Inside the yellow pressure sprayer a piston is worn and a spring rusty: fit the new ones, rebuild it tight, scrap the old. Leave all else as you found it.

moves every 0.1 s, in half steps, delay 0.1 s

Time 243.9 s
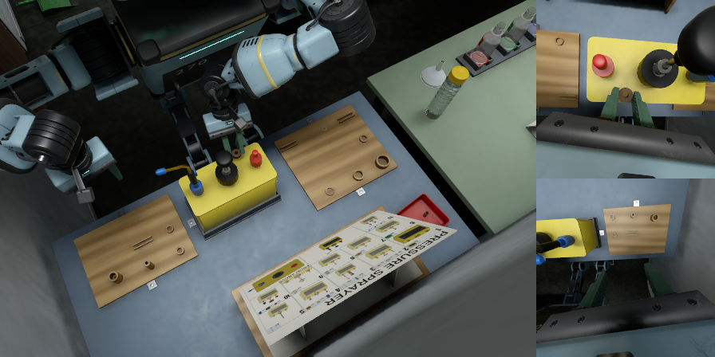C566 R414697328500600501423500436064e344669347 L480731370514591462406500466023e542647402

L543424531e553458554
L582452523e586480567
L612472515e607498581
L623488510e608514589
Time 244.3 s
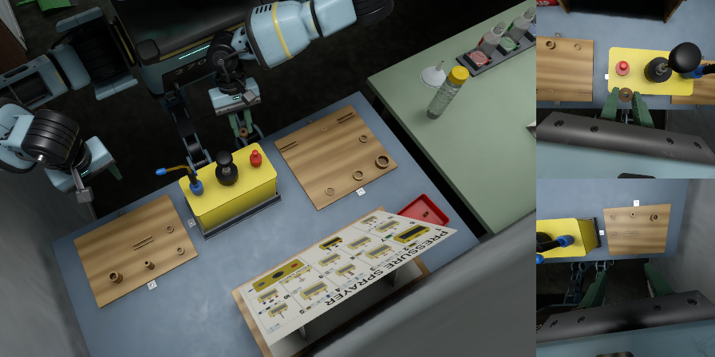C566 R414697328500600501423500436064e344669347 L492717376514591461406500466023e558642416

L627498504500498500500e602526596
L626508500e588532597
L624522496500494500500
L620536490500490500500
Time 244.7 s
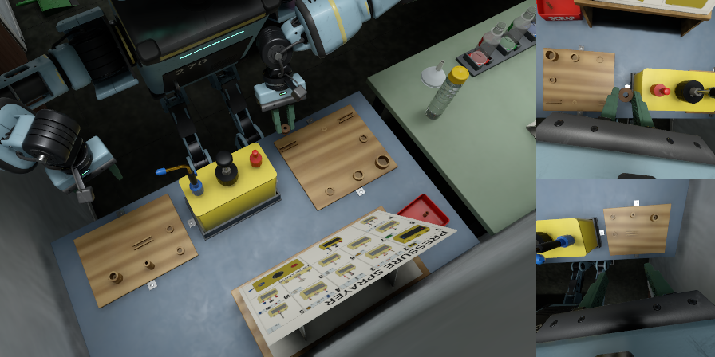C566 R414697328500600501423500436064e344669347 L519717377514591462406500465023e578649437

L619546486500488498500
L617550484500486498500e537548555
L615552486500486500500e528542552
L615552486500486500500e524540546
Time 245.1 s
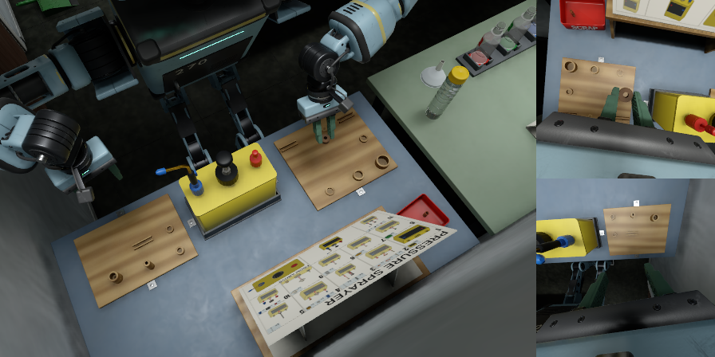C566 R414697328500600501423500436064e344669347 L545727374518591463410500456023e587660450

L617552484500486498500e519536539
L615552484500486498500
L609550487500488500500
L599544488498488500500
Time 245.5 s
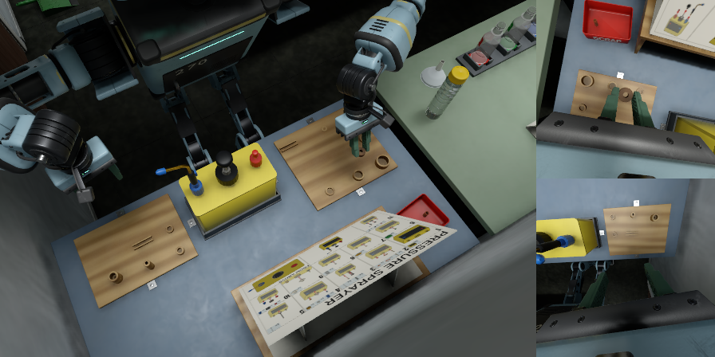C566 R414697328500600501423500436064e344669347 L570738371521592466415500447023e591668457

L573534490498492498500
L548522494500494498500
L522508496e500498500
hold
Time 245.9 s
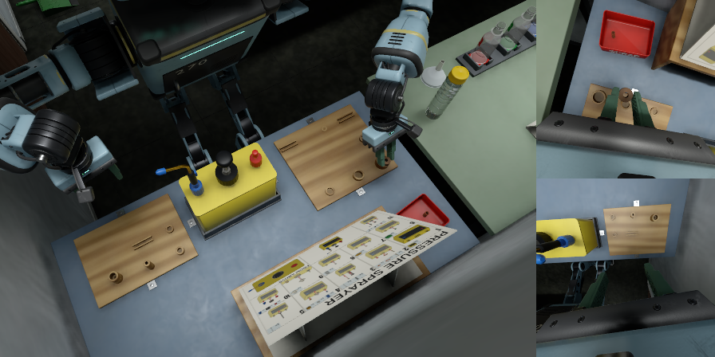C566 R414697328500600500423500436064e344669347 L584745369524591467418500443023e591671458

hold
hold
hold
hold
L509512485
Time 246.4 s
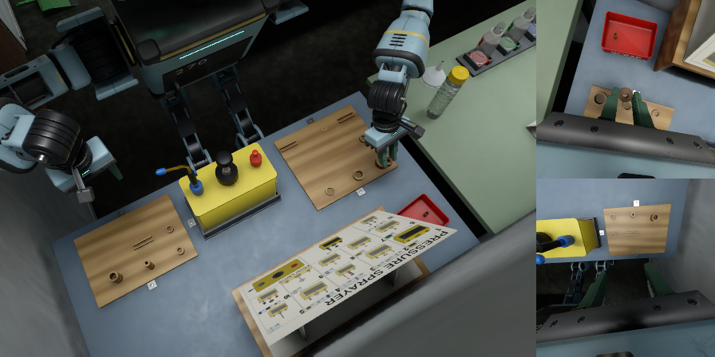C566 R414697328500600501423500436064e344669347 L584745369524591467418500443023e591671458

L521528466
L540546447
L555556433e487524435
L562560427
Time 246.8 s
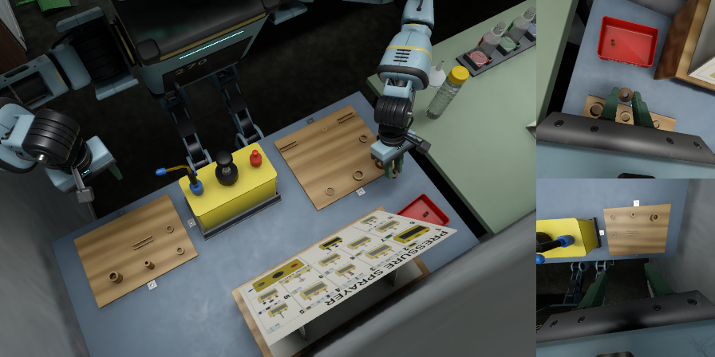C566 R414697328500600500423500436064e344669347 L592754358523592467418500443023e590675447

L562560423498500500500
L562560425
L560560427
L548558444
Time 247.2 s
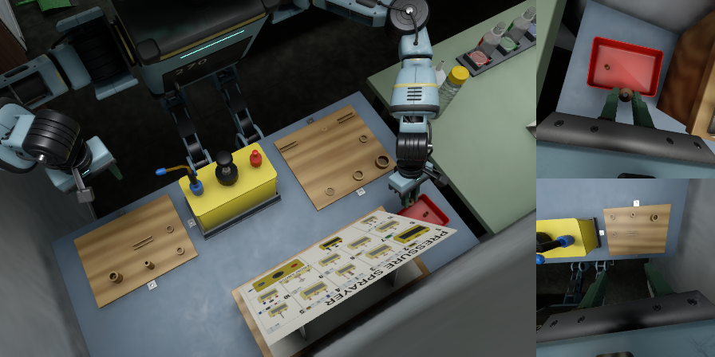C566 R414697328500600500423500436064e344669347 L605767342523592467418500443023e583686431

L531558461
L516556481e473542464
L507554493
L502542498
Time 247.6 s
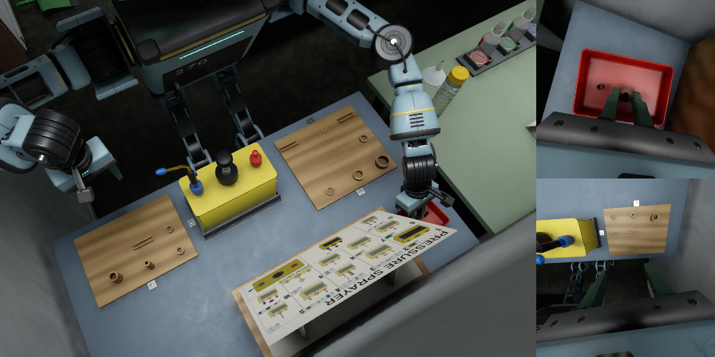C566 R414697328500600501423500436064e344669347 L609779337523592467418500443023e577696423

L500528500
L500514500
hold
hold
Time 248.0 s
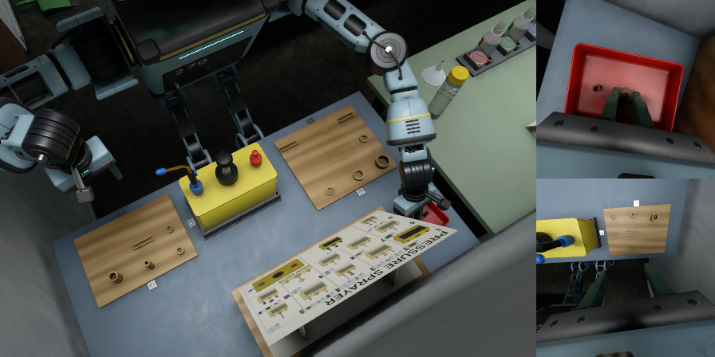C566 R414697328500600500423500436064e344669347 L609782337523591466418499443023e576699422

hold
L502504502
L502502504500500500512
hold
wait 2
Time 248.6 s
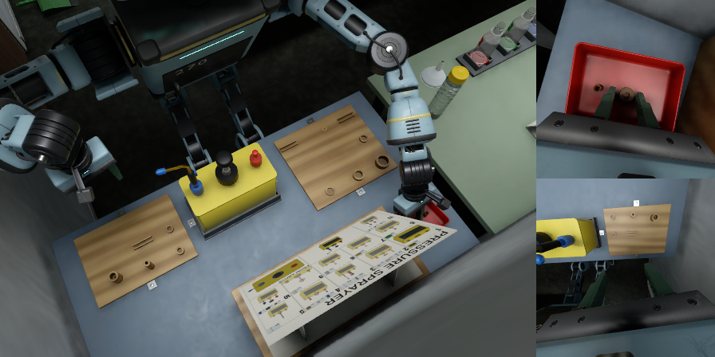C566 R414697328500600501423500436064e344669347 L609782337523591466418499443035e577699423

L498496500
L495476508
L488450519
L477426536e540430549
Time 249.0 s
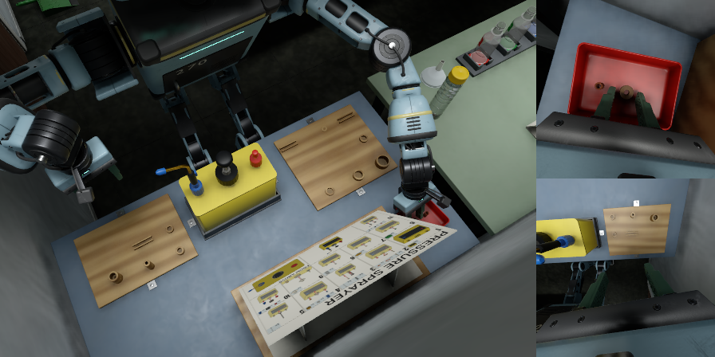C566 R414697328500600501423500436064e344669347 L608777339523591466418500443035e580694426

L468414551e541420565
L461412563e538424575
L458420572502500502500
L465440561
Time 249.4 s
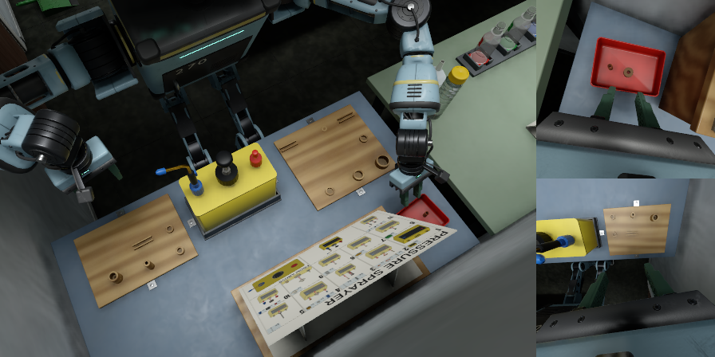C566 R414697328500600501423500436064e344668347 L600759352523591466418500443035e588678441

L477462540
L488482519
L497494506
hold
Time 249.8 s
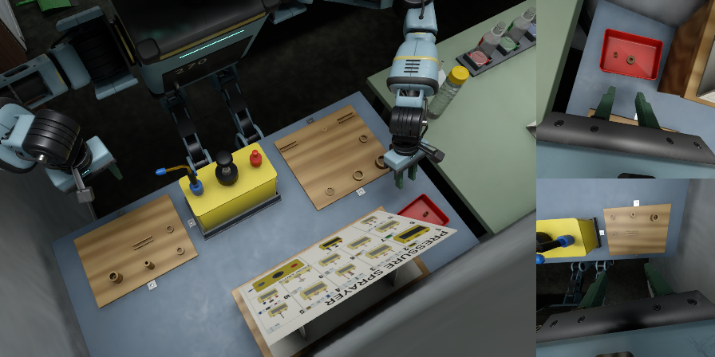C566 R414697328500600501423500436064e344668347 L597754357523591466418500443035e590675448

hold
hold
hold
hold
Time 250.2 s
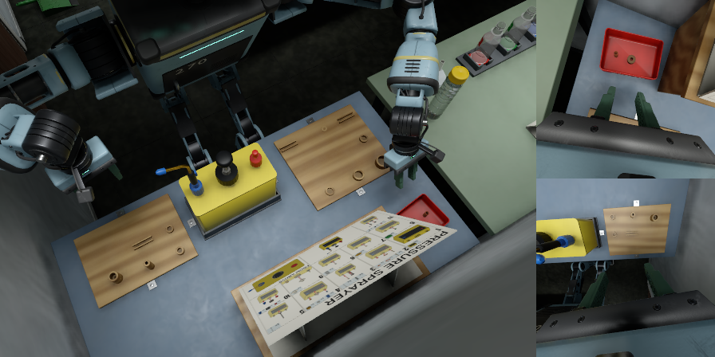C566 R414697328500600501423500436064e344668347 L597754357523591467418500443035e590675448

hold
hold
hold
hold
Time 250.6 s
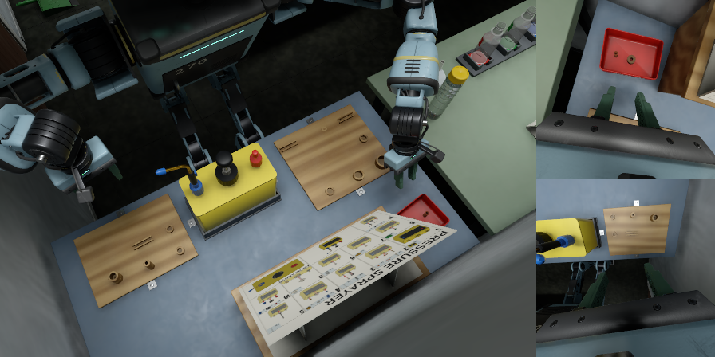C566 R414697328500600500423500436064e344668347 L597754357523591467418500443035e590675448

done
